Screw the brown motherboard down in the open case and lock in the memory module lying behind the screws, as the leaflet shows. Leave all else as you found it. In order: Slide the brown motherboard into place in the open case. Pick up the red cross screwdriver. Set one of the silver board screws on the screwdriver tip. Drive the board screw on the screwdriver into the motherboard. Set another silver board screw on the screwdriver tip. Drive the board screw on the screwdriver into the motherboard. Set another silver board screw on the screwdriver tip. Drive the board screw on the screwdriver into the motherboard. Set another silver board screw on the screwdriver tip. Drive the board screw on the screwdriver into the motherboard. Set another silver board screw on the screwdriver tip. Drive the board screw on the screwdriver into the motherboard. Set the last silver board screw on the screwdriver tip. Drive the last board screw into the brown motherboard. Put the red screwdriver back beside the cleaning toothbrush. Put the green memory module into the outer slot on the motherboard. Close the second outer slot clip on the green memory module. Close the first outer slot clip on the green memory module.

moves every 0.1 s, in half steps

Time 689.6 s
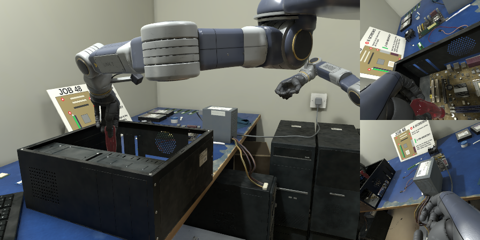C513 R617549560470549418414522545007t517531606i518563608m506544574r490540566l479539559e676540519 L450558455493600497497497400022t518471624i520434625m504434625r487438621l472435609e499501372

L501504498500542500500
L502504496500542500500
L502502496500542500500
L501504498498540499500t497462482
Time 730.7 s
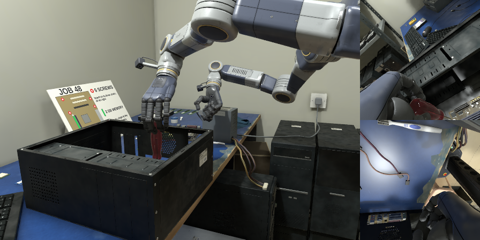C513 R519560528436524427550585484008t518531606i518563608m507544574r490540566l479539559e608539537 L484551439501600499528501596022t516470624i522435624m504432625r488441620l472435609e523484396

L505520496500456500500e510528537
L502516496500488500500
L502510496
L502506496
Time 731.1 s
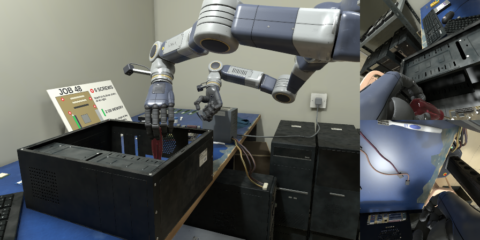C513 R520560528436524427550585484008t518531606i518563608m507544574r490540566l479539559e608539537 L485555439501600499508501600022t516470624i522435624m504432625r488441620l472435609e524488401

hold
hold
L504498497
hold
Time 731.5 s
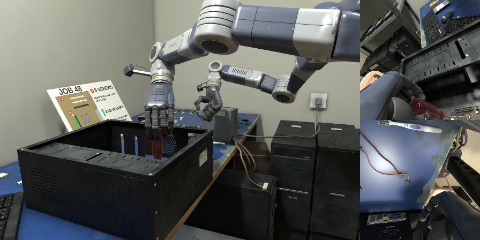C513 R519560528436524427550585484008t518531606i518563608m507544574r490540566l479539559e608539537 L485555439501600499508501600022t516470624i522435624m504432625r488441620l472435609e524488401

hold
hold
L501500498
L501502498
L501504498
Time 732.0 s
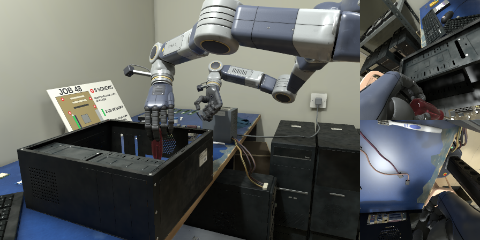C513 R520560528436524427550585484008t518531606i518563608m507544574r490540566l479539559e608539537 L484556439501600499509501600022t516470624i522435624m504432625r488441620l472435609e524489401

L502504496
L502502496
L502500496
L502500496
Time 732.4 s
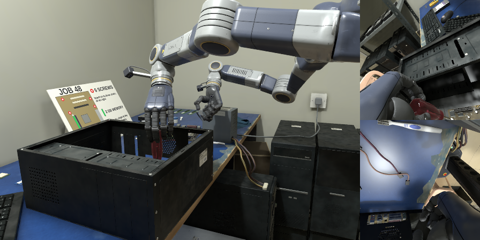C513 R520560528436524427550585484008t518531606i518563608m507544574r490540566l479539559e608539537 L484557439501600499508501600022t516470624i522435624m504432625r488441620l472435609e524489401

hold
hold
L504500497502536501500
L505500496502572501500
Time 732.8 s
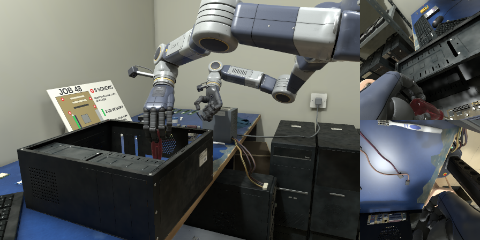C513 R520560528436524427550585484008t518531606i518563608m507544574r490540566l479539559e608539537 L484557439501600499520501598022t516470624i522435624m504432625r488441620l472435609e523488399

L505500494502584501500e487460443
L505500496500584500500e493458444
L504500497500584500500
L503500499500584500500
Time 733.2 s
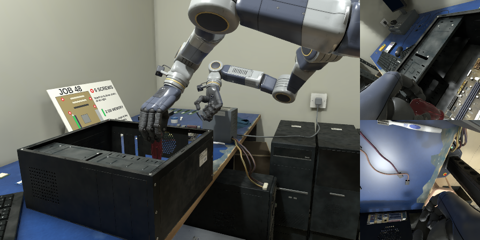C513 R520560528436524427550585484008t518531606i518563608m507544574r490540566l479539559e608539537 L485557439500600499580500560022t516470624i522435624m504432625r488441620l472435609e521479385

L503500499500584500500t503463482i498519493e498474434
L504500497500584500500
L503500495500582500500e504482428
L503500495502582501500
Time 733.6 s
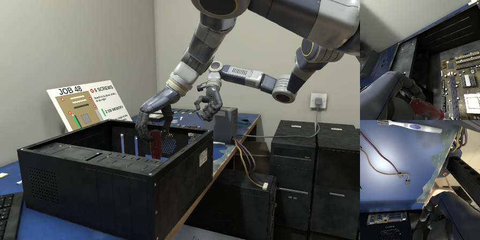C513 R520560528436524427550585484008t518531606i518563608m507544574r490540566l479539559e608539537 L485557439500600499600500499022t516470624i521435624m504432625r488441620l472435609e521473369

L502500496502584501500e508496423
L502500496501582498500
L502500496501576498500e509506444
L502500496501568498500e510502460
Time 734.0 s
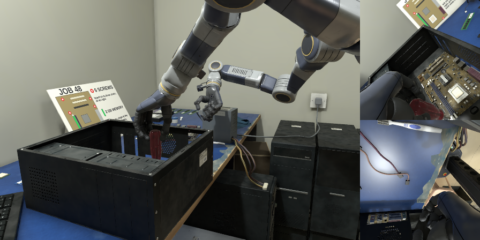C513 R520560528436524427550585484008t518531606i518563608m507544574r490540566l479539559e608539537 L486557439500600499581500442022t516470624i521435624m504432625r488441620l472435609e523473354

L500500496500562500500
L498500495502560501500
L499500497502558501500
L500500496500560500500e492610464
